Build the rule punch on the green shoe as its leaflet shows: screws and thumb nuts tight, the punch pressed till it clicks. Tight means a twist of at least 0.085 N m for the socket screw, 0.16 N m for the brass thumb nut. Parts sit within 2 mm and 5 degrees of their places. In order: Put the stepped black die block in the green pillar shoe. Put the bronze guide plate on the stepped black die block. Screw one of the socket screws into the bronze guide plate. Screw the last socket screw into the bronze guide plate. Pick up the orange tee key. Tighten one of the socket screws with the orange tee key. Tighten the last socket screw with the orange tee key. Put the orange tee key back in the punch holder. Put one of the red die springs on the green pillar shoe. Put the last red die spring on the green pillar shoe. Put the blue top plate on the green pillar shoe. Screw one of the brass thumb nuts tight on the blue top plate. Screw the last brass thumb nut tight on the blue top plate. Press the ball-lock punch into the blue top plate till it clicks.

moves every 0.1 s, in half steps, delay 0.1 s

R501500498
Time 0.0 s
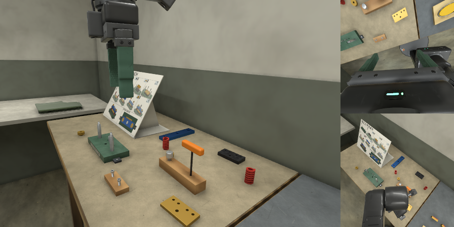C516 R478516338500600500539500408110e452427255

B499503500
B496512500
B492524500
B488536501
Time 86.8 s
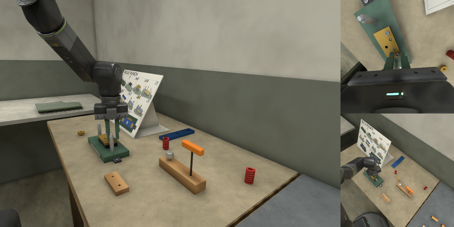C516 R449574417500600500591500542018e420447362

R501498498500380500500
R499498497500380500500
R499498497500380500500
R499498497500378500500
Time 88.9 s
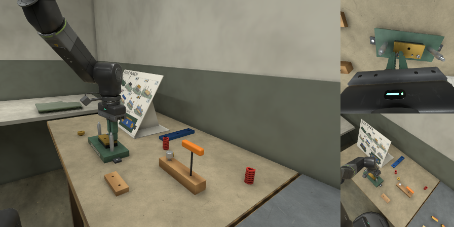C516 R449574417500600500434500575009e420447362

R499498497502620501500
R499498497502620501500
R498498499500620500500
R498498499500622500500
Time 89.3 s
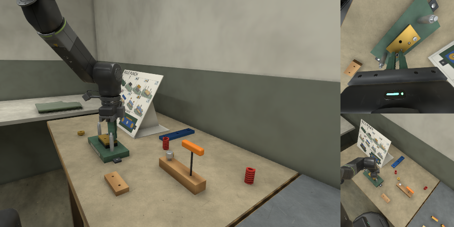C516 R449574417500600500516500599009e420447362

R498498499500622500500
R498498499500620500500
R498498499502620501500
R498498499502620501500
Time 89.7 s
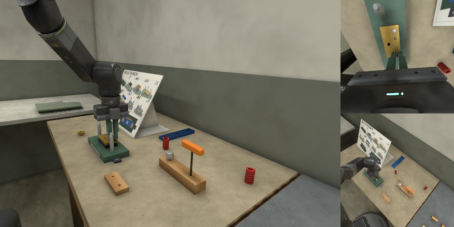C516 R449574417500600500592500539009e420447362

R500498500500620500500
R500498500500620500500
R500498500502622501500
R500498500502622501500
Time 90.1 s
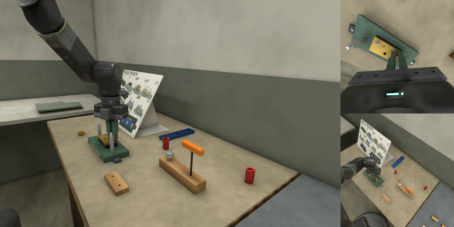C516 R449574417500600499593500462009e420447362

R501498498501620498500
R501498498501620498500
R501498498502620501500
R501498498502620501500
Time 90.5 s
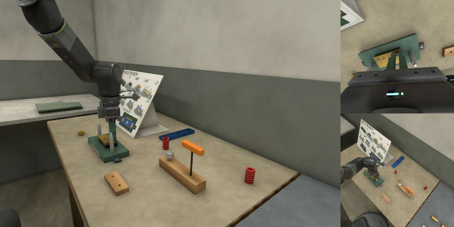C516 R449574417500600500517500401009e420447362

R501498498500620500500
R501498498500620500500
R501498498501622498500
R499498497501622498500
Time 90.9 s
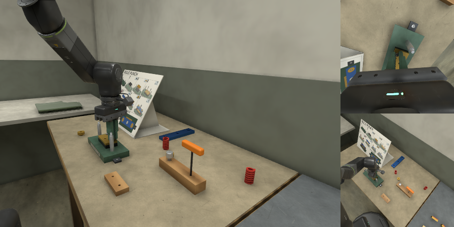C516 R449574417499600500443500418009e420447362

R499498497500620500500
R499498497500612500500
R499498497500570500500
R499498497500526500500
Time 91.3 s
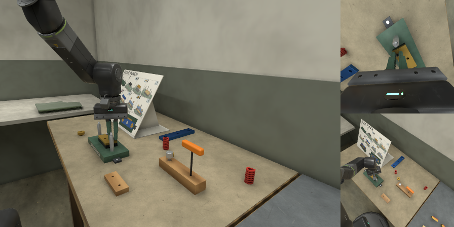C516 R449574417500600500400500492009e420447362

hold
hold
R499498497500500500515
R499498497500500500509
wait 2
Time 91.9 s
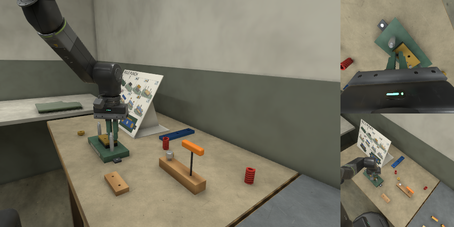C516 R449574417500600500400500503009e420447362

hold
hold
R501498498500492500500
R501498498500450500500
